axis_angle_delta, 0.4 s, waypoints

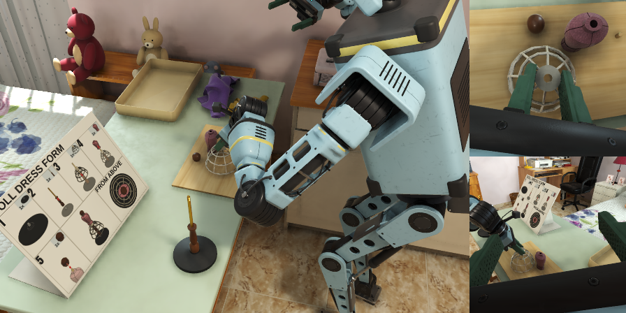R 440 -180 398, 43 90 -7, 88 -40 26, 110. L 488 155 98, 53 -5 -84, -11 -99 0, 27. Base. Camera -107 1126 1040, 37 -66 -66, -88 -48 -2

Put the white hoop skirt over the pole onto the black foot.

right position: 0.0 0.0 0.0
left position: 0.0 0.0 2.5; gripper: 1.8
base: 0.0 0.0 0.0
